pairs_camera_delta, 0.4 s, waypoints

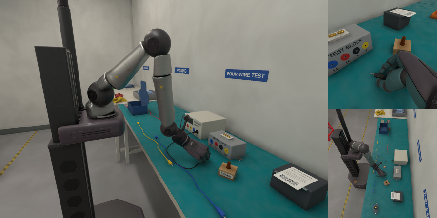R 194 230 775, 37 66 65, 77 17 -62, 7, tips 15 30 125, 15 63 126, 6 43 74, -10 40 66, -22 39 59. Base. Camera 444, 1 -96 -27

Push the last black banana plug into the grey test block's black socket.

position x=+0 y=+1 z=+0 grip=-7 thumb thumb_x=+0 thumb_y=+7 thumb_z=+0 index index_x=+1 index_y=-8 index_z=+0 middle middle_x=+0 middle_y=+0 middle_z=+0 ring ring_x=+0 ring_y=+0 ring_z=+0 little little_x=+1 little_y=+0 little_z=-1 | base forward=+0 left=+0 turn_left=+0.0
